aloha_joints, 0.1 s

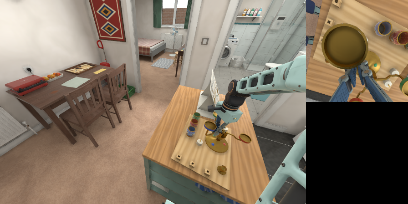R joints 14 23 19 106 -10 53 -116, 490 10 989, -1 -1 -100, 81 58 -1, 7. Torso joints 360. Base. Camera -2 171 1507, 70 33 -63, 42 -91 0
[0.243, 0.397, 0.331, 1.850, -0.167, 0.932, -2.028, 0.05, 0.360, 0.000, 0.000, 0.000]

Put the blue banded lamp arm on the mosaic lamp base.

[0.316, 0.437, 0.375, 1.807, -0.203, 0.935, -2.315, 0.00, 0.360, 0.000, 0.000, 0.000]
